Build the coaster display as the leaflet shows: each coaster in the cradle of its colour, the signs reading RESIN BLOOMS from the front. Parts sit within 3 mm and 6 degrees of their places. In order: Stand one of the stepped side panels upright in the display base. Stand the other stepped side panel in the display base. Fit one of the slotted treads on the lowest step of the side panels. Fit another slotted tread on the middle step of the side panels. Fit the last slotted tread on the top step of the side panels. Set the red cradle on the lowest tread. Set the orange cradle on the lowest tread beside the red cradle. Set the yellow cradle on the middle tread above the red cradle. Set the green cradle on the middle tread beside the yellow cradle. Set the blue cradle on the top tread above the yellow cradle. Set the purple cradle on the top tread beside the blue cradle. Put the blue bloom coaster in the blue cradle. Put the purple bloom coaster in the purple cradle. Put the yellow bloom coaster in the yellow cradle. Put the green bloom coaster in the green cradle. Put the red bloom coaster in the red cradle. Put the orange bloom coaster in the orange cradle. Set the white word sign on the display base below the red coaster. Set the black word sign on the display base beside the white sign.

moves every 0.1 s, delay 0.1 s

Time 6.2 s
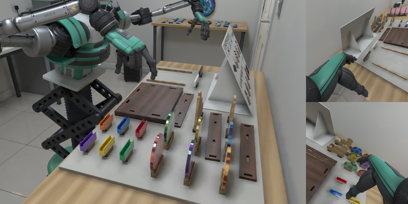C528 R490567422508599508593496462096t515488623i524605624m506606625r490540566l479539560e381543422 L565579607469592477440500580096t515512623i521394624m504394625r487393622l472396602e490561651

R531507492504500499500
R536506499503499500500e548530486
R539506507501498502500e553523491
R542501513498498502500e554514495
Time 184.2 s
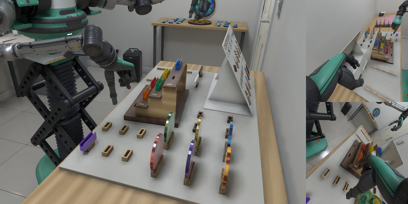C528 R475589429520598494531499595071t515488623i515605623m506544574r490540566l479540559e381549415 L555547570466592483455500589040t515481625i523426625m506426625r490460566l478461559e489539617

R464524460
R464524460500501500500
R465525461
R471524468
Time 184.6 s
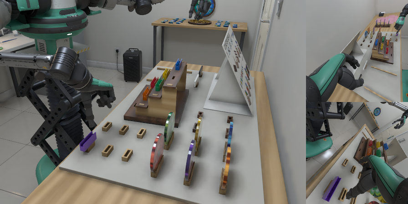C528 R460599413520598494532499595071t515488623i515605623m506544574r490540566l479540559e368547414 L555547570466592483455500589040t515481625i523426625m506426625r490460566l478461559e489539617

R478522477
R488516487
R496510495
R500506500
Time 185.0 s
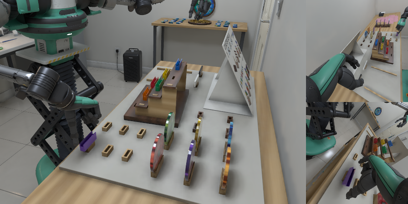C528 R452607404520598494532499595071t515488623i515605623m506544574r490540566l479540559e363547414 L555547570466592483455500589040t515481625i523426625m506426625r490460566l478461559e489539617

hold
hold
R500500500
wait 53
R500501500t500502501i500499501
R500507500500501501500t500511502i500487502
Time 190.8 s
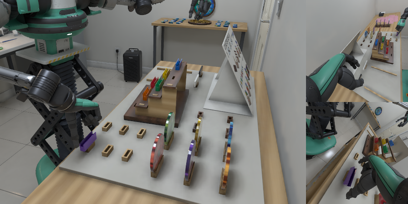C528 R452609404520598494532499595071t515488623i515605623m506544574r490540566l479540559e364547415 L555547570466592483455500589040t515481625i523426625m506426625r490460566l478461559e489539617

R500513500499501501500t500516501i500482502e502501500
R500515500t500512501
R500512500t501508500i500490500
R500508501i500490500
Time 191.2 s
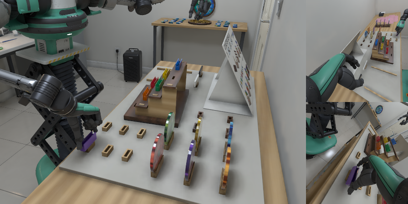C528 R452613404519598493533501595050t514501626i515589626m506544574r490540566l479540559e364548415 L555547570466592483455500589040t515481625i523426625m506426625r490460566l478461559e489539617

Rt500499498i500501500
Rt500499501i501495500r500500499
Rt500509502i501488499m500500497r500500497l500500497
Rt501515502i502480498
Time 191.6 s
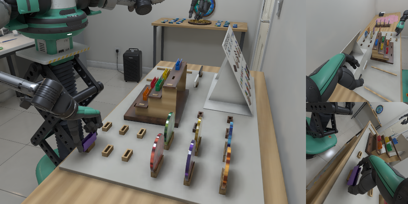C528 R452615404519598493533501595048t515502625i515586626m506544574r490540566l479540559e365549415 L555547571466592483455500589040t515481625i523426625m506426625r490460566l478461559e489539617

Rm500500497r500500497
Rt501517500i502479498m500500497r500500497l501500498
R500499499m500500497r500500497l501501498
R500497499m500500497r500500497l501501498
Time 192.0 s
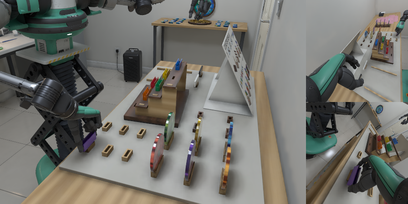C528 R453615404519598493533501595045t515503626i516583625m506544570r490540562l479540556e365549415 L555547571466592483455500589040t515481625i523426625m506426625r490460566l478461559e489539617

R500494499m500500497r500500497l500500498
R499489499
R501486500m500500497r500501498l500500498
R508481506
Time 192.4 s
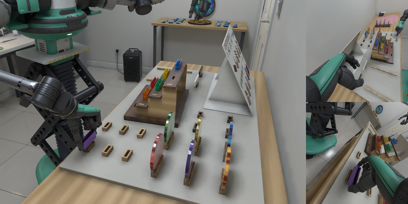C528 R453613404519598493533500595044t515504626i516583626m506544566r491540559l479540554e364548415 L555547570466592483455500589040t515481625i523426625m506426625r490460566l478461559e489539617

R518476515
R528472524t500518500i501481498m500501498r499501499l500501499
R535470529
R538469531500499500500
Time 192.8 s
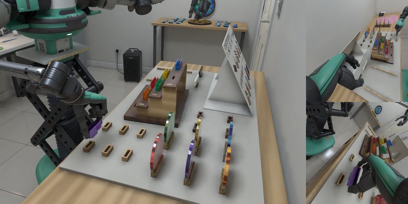C528 R459604409519598493533501595045t515502626i516582626m506544564r490541558l479541552e368548414 L554547570466592483455500589040t515481625i523426625m506426625r490460566l478461559e489539617

R539470532i501482497r500501499l500501499
R539471532500499499500e535500503
R539472532500499499500e537497504
R539472531500498500500
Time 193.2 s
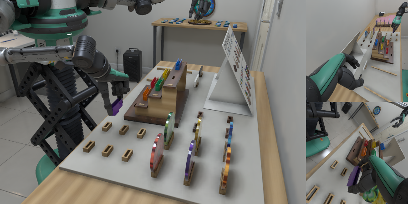C528 R473593420519598493532500595046t515502625i515581626m506545563r490542557l478542551e381549415 L555547570466592483455500589040t515481625i523426625m506426625r490460566l478461559e489539617

R539473533
R540473533500499499500
R540475533500499499500
R541477533
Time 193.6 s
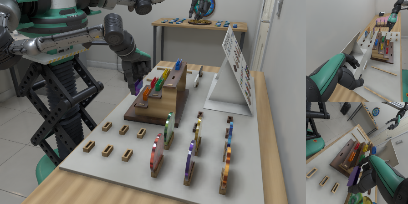C528 R492581435519598494529500596046t515502625i515581625m506545563r490542556l478542551e398548418 L555547570466592483455500589040t515481625i523426625m506426625r490460566l478461559e489539617

R542479534500499500500
R542485535
R542491534499499499500e541486528
R536500529e533489526
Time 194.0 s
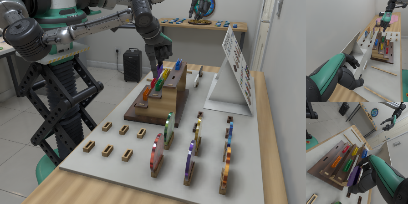C528 R509572449519598494528500596046t515502625i515581625m506545563r490542556l478542551e417543427 L555547570466592483455500589040t515481625i523426625m506426625r490460566l478461559e489539617

R527505522500499499500e524493522
R514509512
R505507504
R500505499
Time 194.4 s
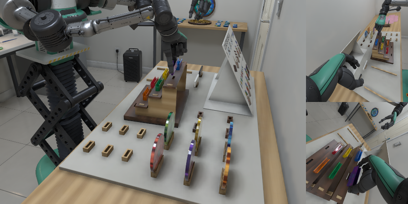C528 R521573458519598494527500596046t515502625i515581625m506545563r490542556l478542551e428540436 L555547571466592483455500589040t515481625i523426625m506426625r490460566l478461559e489539617

R499503499
hold
R500500500
Rt502519500r500501499
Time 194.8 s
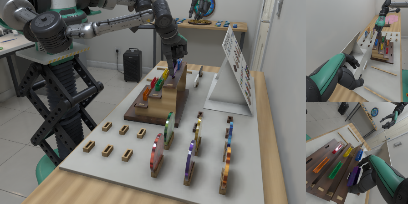C528 R521575458519598495527500596046t515502625i515581625m506545563r490542556l478542551e427541436 L555547570466592483455500589040t515481625i523426625m506426625r490460566l478461559e489539617

hold
hold
R500500501
R500502502
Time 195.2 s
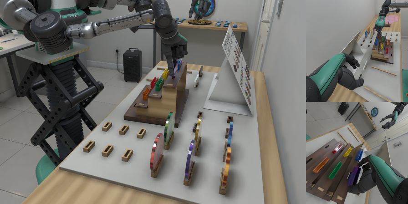C528 R522575458520598495527500596046t516502625i515581625m506545563r490543556l478542551e427541436 L555547570466592483455500589040t515481625i523426625m506426625r490460566l478461559e489539617

R501503503
R500503502
R500503501
R499503500
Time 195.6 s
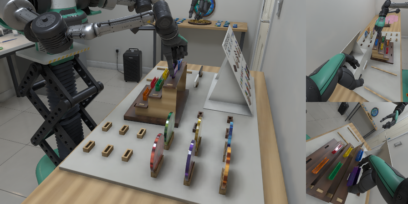C528 R522577459520598494527500596046t516502625i515581625m506545563r490543556l478542551e428541437 L555547570466592483455500589040t515481625i523426625m506426625r490460566l478461559e489539617

R500503500
R500502499
R500503500
R499504500
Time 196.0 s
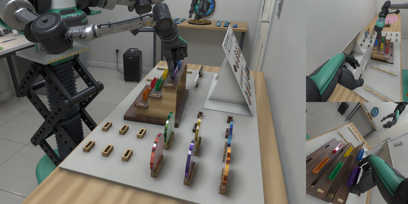C528 R522578459520598494527500596046t516502625i515581625m506545563r490543556l478542551e428542437 L555547570466592483455500589040t515481625i523426625m506426625r490460566l478461559e489539617

R499505500t499519500
R500504500
R500504500500499500500
R500504500
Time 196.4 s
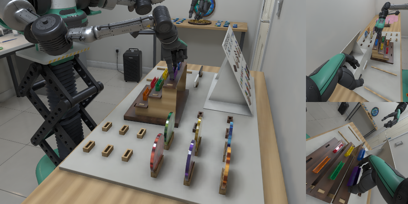C528 R522580459520598495527500596046t515502625i515582625m506545563r490543556l478542551e427543437 L555547570466592483455500589040t515481625i523426625m506426625r490460566l478461559e489539617

R500504500
hold
hold
hold
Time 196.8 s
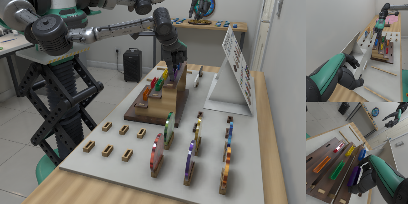C528 R522581459520598495526500597046t514502625i515581625m506545563r490543556l478542551e428543437 L555547570466592483455500589040t515481625i523426625m506426625r490460566l478461559e489539617

R500500500t501514501i501487499
R500499500t500505501i500495500
Rt500499500i500501500
Rt500499500i500501500
Rt500499500i500502500
R500497499t500498500i500502500
R502485494t500494500i500507500m500500502r500499501l500499501
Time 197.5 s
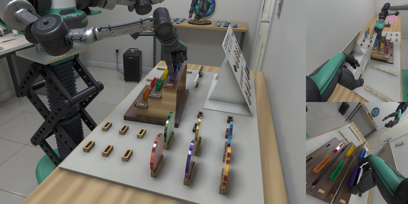C528 R522581459520598495526500597050t514500625i515584625m506545563r490543556l478542551e428543437 L555547570466592483455500589040t515481625i523426625m506426625r490460566l478461559e489539617

R504474488500502500500t500490498i500517499m500499506r500499502l500500503
R505476484502508499500i500519498r500499505l500499503
R505487483503514498500t500494498m500500506r500499504l501498506
R505496482504518497500m500500506r500499507l500498504
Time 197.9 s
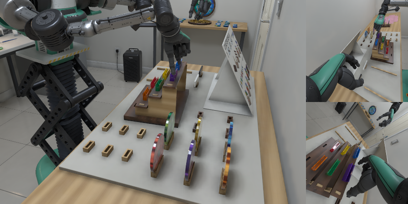C528 R523573454520598495533498594067t514491624i515602624m506544568r490542559l478541554e428540437 L555547571466592483455500589040t515481625i523426625m506426625r490460566l478461559e489539617

R506498482504519496500t501498500i500502500l500500503
R505500482505519496500r500499504l500500502
R505502483505519496500m500500501e485506487
R505503484504519496500m500500501r500500501
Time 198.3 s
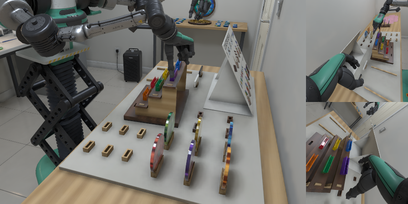C528 R526572446523597495556491582072t515488623i515606624m506544574r490540565l478540558e423542432 L555547570466592483455500589040t515481625i523426625m506426625r490460566l478461559e489539617

R505504484504519496500
R505504484504519497500l501500501
R506503483504519496500
R506504484504519496500l500499501
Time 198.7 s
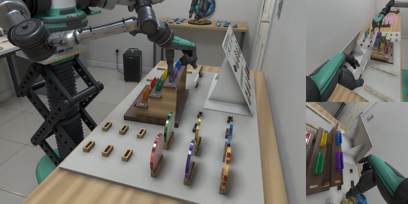C528 R528574439526596494576483563072t515488623i515606624m506544574r490540566l479540559e417545428 L555547570466592483455500589040t515481625i523426625m506426625r490460566l478461559e489539617

R505504483504519496500
R506504481503514497500
R506505479502509498500
R505503486501505499500
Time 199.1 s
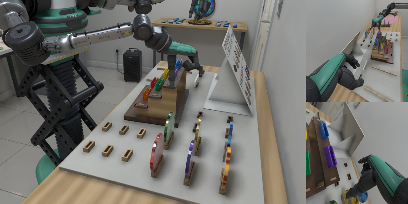C528 R530575432529595492587477543072t515488623i515606624m506544574r490540566l478539560e414547426 L555547570466592483455500589040t515481625i523426625m506426625r490460566l478461559e489539617

hold
hold
hold
B500499501
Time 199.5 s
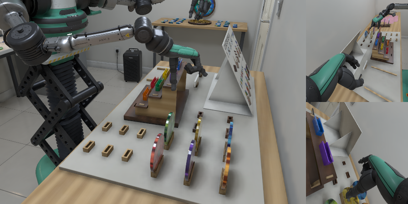C528 R531576429530595492588476540072t515488623i515606624m506544574r490540566l478539560e414547426 L555547570466592483455500589040t515481625i523426625m506426625r490460566l478461559e489539617

B503491507
B507477518
B513462531
B517452540
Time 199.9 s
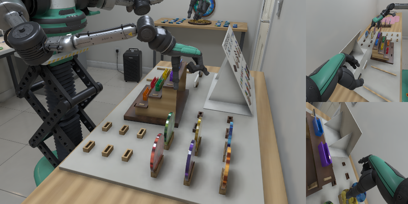C528 R534576430530595492587476543072t515488623i515606624m506544574r490540566l478539560e416547423 L553548572466592481452501588040t515481625i523426625m506426625r490460566l478461559e487539615

B518448542
B517451540
B513461532
B508476521
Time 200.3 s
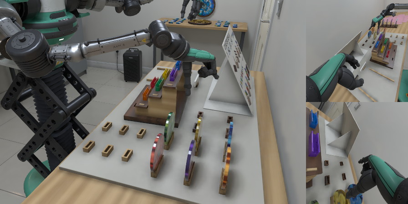C528 R541576423531595496582476552072t515488623i515606624m506544574r490540566l478539560e425547405 L545547566469593479443500582040t515481625i523426625m506426625r490460566l478461559e474539604

hold
hold
hold
hold
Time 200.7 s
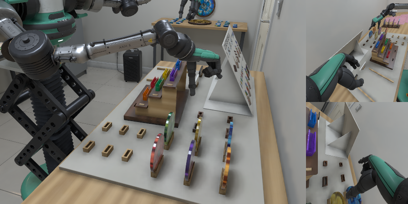C528 R544576424531595497580476555072t515488623i515606624m506544574r490540566l478539560e429547400 L543547567469592477440500580040t515481625i523426625m506426625r490460566l478461559e470539601

hold
hold
hold
hold
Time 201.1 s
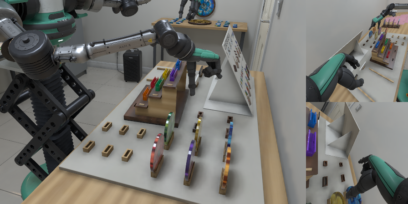C528 R544576423531595497580476555072t515488623i515606624m506544574r490540566l478539560e429547400 L543547566469592477440500580040t515481625i523426625m506426625r490460566l478461559e470539601

hold
hold
hold
Ri501500500m500500502
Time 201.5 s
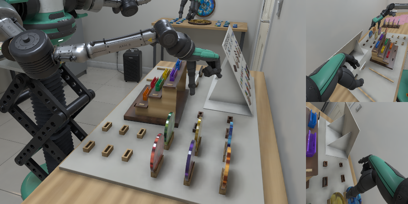C528 R544576423531595497580476555072t515488623i515606624m506544574r490540566l478539560e429547400 L542547566469592477440500580040t515481625i523426625m506426625r490460566l478461559e470539601

Ri504500501m499503518
Ri506500501m498519539
Ri507500500m500551546
Ri505500500m501554533
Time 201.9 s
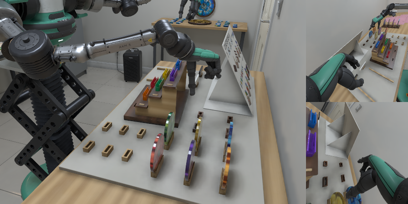C528 R544576423531595497580476555075t515488623i520605624m505552604r490540566l478539560e429547400 L542547566469592477440500580040t515481625i523426625m506426625r490460566l478461559e470539601

Rm502541513
Rm501521500
Rm500509499
hold
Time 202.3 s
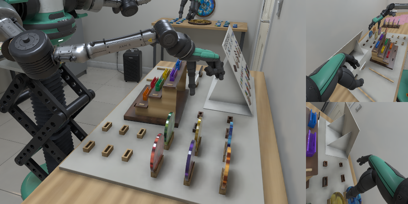C528 R544576423531595497580476555096t515488623i524606624m506604626r490540566l478539560e429547400 L542547566469592477440500580040t515481625i523426625m506426625r490460566l478461559e470539601

hold
R504501492501502500500t500505501i500497501m500499500
R509502484501505499500t500511501i500489501m500493499
R510503482502510498500t500516501i500484501m500488500
R508504485503514498500t500513500i500487500m500488500
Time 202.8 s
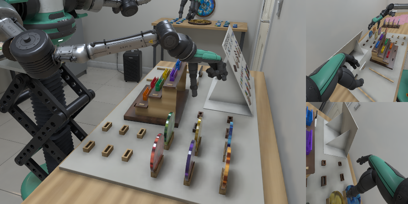C528 R545577420531595497582475552095t515493624i524602625m506604625r490540566l478539560e429547401 L542547566469592477440500580040t515481625i523426625m506426625r490460566l478461559e470539601

R507505486504516498500t499512500i500488500m500487500
R507504487504516497500t499513500i500487500m500488500
R507505487504516497500t500515500i500487500m500488500
R507505487504517498500t500513500i500488500m500488500
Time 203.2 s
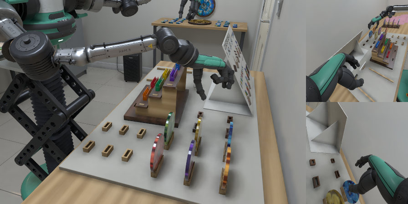C528 R548578415533594495589471535065t515507624i523586625m506590625r490540566l478539560e428548401 L542547566469592477440500580040t515481625i523426625m506426625r490460566l478461559e470539601

R507505486504517498500t500509500i500495500m500488500
R507504487504517497500t500502500i500495500m500490500
R507505487504517497500t500502500i500497500m500495500
R507505487504516498500i500498500m500499500
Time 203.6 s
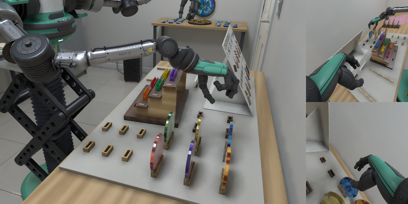C528 R551581408535594493594466509036t515522624i523573625m506573625r490540566l478539560e428550401 L543547566469592477440500580040t515481625i523426625m506426625r490460566l478461559e470539601

R507506487504516498500t501508499i500496500m500497499r500500499l501501498
R508506487504517498500t500501500i500499500m500499500r499500500l501500500
R508506488504517497500
R507507488504516497500r500500501e507501509
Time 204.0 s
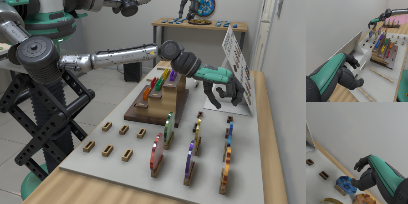C528 R554583403535593490592464485028t515527624i523569625m506570625r490540565l479539559e430552405 L542547566469592477440500580040t515481625i523426625m506426625r490460566l478461559e470539601

R507512486502510499500i500501500
R508515485501504500500
R506513490
R502509496
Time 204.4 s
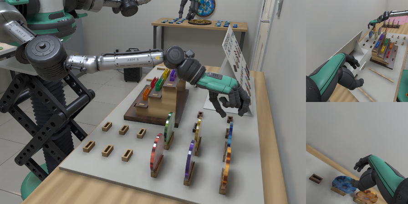C528 R557588397535593488588463470031t515524624i524570625m506570625r490540566l479539560e434552409 L542547566469592477440500580040t515481625i523426625m506426625r490460566l478461559e470539601

R500505500
R499503500
hold
hold
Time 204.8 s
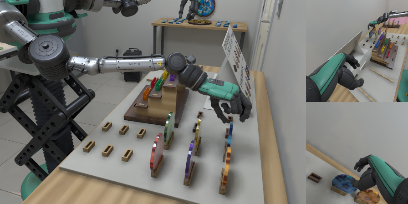C528 R558591396536593488588463470032t515524624i524570625m506570625r490540566l479539560e434552410 L542547566469592477440500580040t515481625i523426625m506426625r490460566l478461559e470539601

hold
R499509498t500505500i500495500m500495500
R499518497499500500500
R499522498t500505500i500495500m500495500
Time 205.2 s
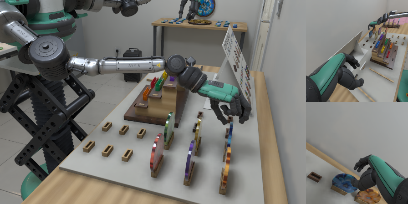C528 R558593395535593488588463470027t515526624i524568625m506568625r490540566l479539560e434553410 L542547566469592477440500580040t515481625i523426625m506426625r490460566l478461559e470539601

R500517500t500505500i500495500m500495500
R500510501t500504500i500495500m500495500
Rt500504500i500495500m500495500
Rt500504500i500495500m500495500
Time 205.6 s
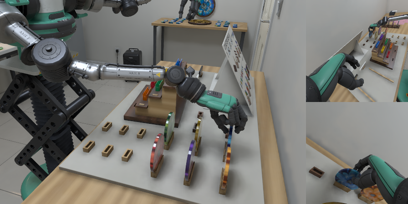C528 R558599395535593487588462470015t515531624i524562625m506562625r490540566l479539560e435555412 L543547566469592477440500580040t515481625i523426625m506426625r490460566l478461559e470539601

Rt500504500i500495500m500495500
Rt500505500i500495500m500495500
Rt500505500i500495500m500495500
Rt500502499i500499499m500499499
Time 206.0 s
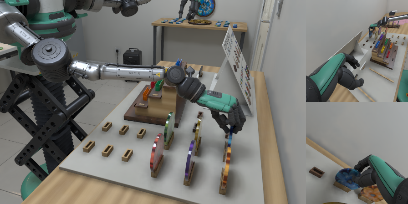C528 R558599395536593487588462470007t515535625i524557626m506557626r490540566l479539560e435555412 L542547566469592477440500580040t515481625i523426625m506426625r490460566l478461559e470539601

Rt501509497i499496498m500496498r500500499l500500499
Rt502517494i498493497m500493496r500500497l500500497
R500499500t502521492i498491496m500491495l501500497
R500495500r500500497
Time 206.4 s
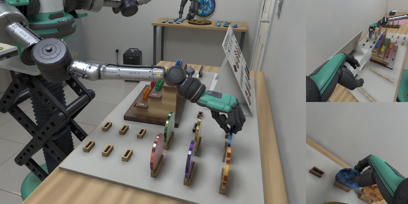C528 R558599395535593487588462470005t515536624i524556625m506556625r490540565l479539559e435555412 L542547566469592477440500580040t515481625i523426625m506426625r490460566l478461559e470539601

R500490500i498490496m499490495r500500497l501501497
R500485500
R499482501r500500497
R496478510r500500497l500500498
